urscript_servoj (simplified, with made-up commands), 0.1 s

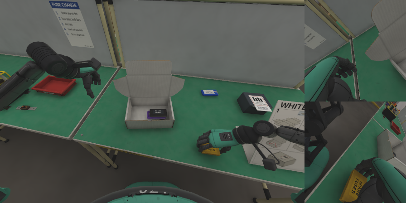R joints 30 89 -66 120 110 -38 -74, 282 -265 40, 0 -1 -100, 13 99 -1, 75, tips 16 3 125, 21 93 126, 4 94 125, -12 93 121, -27 90 108. L joints 36 58 -27 124 44 -86 44, 476 249 238, 0 2 -100, -100 -3 0, 68, tips 15 -6 124, 21 -88 125, 4 -88 125, -12 -88 122, -28 -89 109. Torso joints 323. Base. Head 0 46. Camera 103 0 577, 66 0 -75, 0 -100 0
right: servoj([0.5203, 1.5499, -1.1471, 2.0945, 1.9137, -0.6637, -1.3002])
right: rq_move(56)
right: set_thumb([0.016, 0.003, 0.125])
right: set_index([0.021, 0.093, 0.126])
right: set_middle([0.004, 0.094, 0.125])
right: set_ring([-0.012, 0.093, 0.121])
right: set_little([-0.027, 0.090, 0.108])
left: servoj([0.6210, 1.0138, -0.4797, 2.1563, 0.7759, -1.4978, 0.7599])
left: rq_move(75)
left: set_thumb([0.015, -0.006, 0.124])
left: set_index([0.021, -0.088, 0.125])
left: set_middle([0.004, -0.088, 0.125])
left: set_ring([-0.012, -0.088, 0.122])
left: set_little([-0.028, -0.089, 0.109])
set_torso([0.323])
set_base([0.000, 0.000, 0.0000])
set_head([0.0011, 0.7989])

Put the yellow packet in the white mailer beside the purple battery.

right: servoj([0.5763, 1.5948, -1.0769, 2.1941, 1.8836, -0.7147, -1.1266])
right: rq_move(95)
right: set_thumb([0.015, 0.016, 0.125])
right: set_index([0.021, 0.085, 0.126])
right: set_middle([0.004, 0.090, 0.125])
right: set_ring([-0.012, 0.091, 0.121])
right: set_little([-0.027, 0.090, 0.109])
left: servoj([0.6220, 1.0124, -0.4809, 2.1542, 0.7751, -1.4976, 0.7590])
left: rq_move(77)
left: set_ring([-0.012, -0.089, 0.122])
left: set_little([-0.027, -0.090, 0.109])
set_base([0.000, 0.000, 0.0002])
set_head([0.0026, 0.7985])
